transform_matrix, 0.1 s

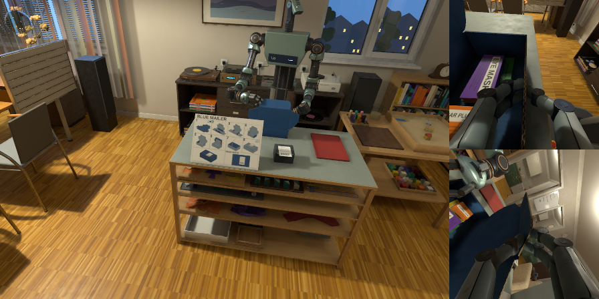R 555 -39 1050, 9 99 -8, 28 5 96, 0, tips 0 -7 145, 12 12 148, -12 3 145. L 400 63 857, 18 -81 -56, -98 -22 0, 0, tips 0 7 144, 12 -6 146, -12 -6 145. Base. Camera 2255 356 1754, -79 -30 -54, -38 93 3
right matrix: -0.957 0.278 0.088 0.555 0.107 0.055 0.993 -0.039 0.271 0.959 -0.082 1.050; gripper: 0.000; thumb: 0.000 -0.007 0.145; index: 0.012 0.012 0.148; middle: -0.012 0.003 0.145
left matrix: 0.121 -0.976 0.180 0.400 -0.544 -0.217 -0.811 0.063 0.830 0.000 -0.557 0.857; gripper: 0.000; thumb: 0.000 0.007 0.144; index: 0.012 -0.006 0.146; middle: -0.012 -0.006 0.145
base: 0.000 0.000 0.000

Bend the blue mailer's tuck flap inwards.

right matrix: -0.995 -0.019 0.099 0.552 0.099 -0.006 0.995 -0.040 -0.019 1.000 0.008 1.039; gripper: 0.001; thumb: 0.000 0.022 0.127; index: 0.012 -0.019 0.131; middle: -0.012 -0.013 0.136
left matrix: 0.123 -0.977 0.176 0.399 -0.547 -0.215 -0.809 0.063 0.828 0.003 -0.561 0.854; thumb: 0.000 -0.019 0.128; index: 0.012 0.016 0.134; middle: -0.012 0.014 0.134
